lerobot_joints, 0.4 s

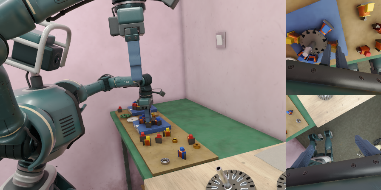R joints -15 144 42 77 -40 111 -155, 385 -298 410, 0 0 -100, 0 -100 0, 110. L joints 92 67 -86 112 -87 95 29, 415 308 79, 0 0 -100, -27 -96 0, 14. Torso joints 327. Base. Camera 389 -768 465, 1 97 -23, 99 -3 -10
{"right_j1.pos": -14.9, "right_j2.pos": 143.6, "right_j3.pos": 41.9, "right_j4.pos": 77.3, "right_j5.pos": -39.9, "right_j6.pos": 111.0, "right_j7.pos": -155.0, "right_grip.pos": 100, "left_j1.pos": 92.5, "left_j2.pos": 66.7, "left_j3.pos": -86.3, "left_j4.pos": 111.8, "left_j5.pos": -86.9, "left_j6.pos": 95.2, "left_j7.pos": 29.4, "left_grip.pos": 13, "t1.pos": 326.7, "forward.pos": 0.0, "left.pos": 0.0, "turn_left.pos": 0.0}

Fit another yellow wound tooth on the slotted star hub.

{"right_j1.pos": -14.9, "right_j2.pos": 143.6, "right_j3.pos": 41.9, "right_j4.pos": 77.2, "right_j5.pos": -39.9, "right_j6.pos": 111.0, "right_j7.pos": -155.1, "right_grip.pos": 100, "left_j1.pos": 92.4, "left_j2.pos": 66.8, "left_j3.pos": -86.3, "left_j4.pos": 111.8, "left_j5.pos": -87.0, "left_j6.pos": 95.1, "left_j7.pos": 29.4, "left_grip.pos": 25, "t1.pos": 326.7, "forward.pos": -0.3, "left.pos": 0.2, "turn_left.pos": 0.0}
